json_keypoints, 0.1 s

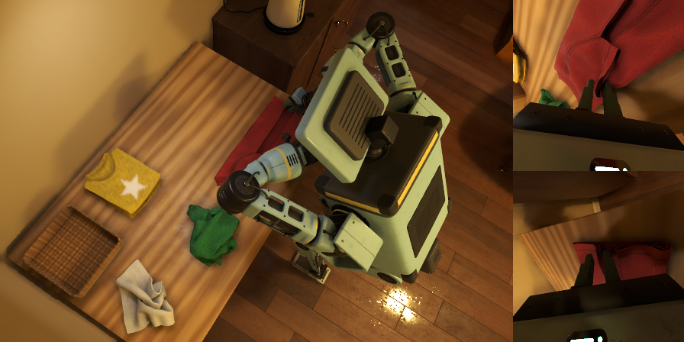R 480 -163 29, 54 0 -84, -84 -1 -54, 18. L 406 120 44, 48 27 -83, -72 -42 -55, 18. Base. Camera 233 669 1412, 13 -36 -92, -82 -56 10
{"right": {"points": [414.7, -163.4, 130.3, 495.9, -162.8, 39.9, 463.7, -163.2, 19.1]}, "left": {"points": [348.7, 87.8, 143.8, 392.9, 112.3, 33.3, 420.0, 128.2, 54.1]}, "base": [0.0, 0.0, 0.000]}

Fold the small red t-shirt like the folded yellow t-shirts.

{"right": {"points": [407.5, -163.4, 135.7, 484.2, -162.8, 41.4, 451.0, -163.1, 22.2]}, "left": {"points": [343.7, 84.2, 149.7, 382.3, 105.9, 36.6, 410.4, 122.4, 55.6]}}
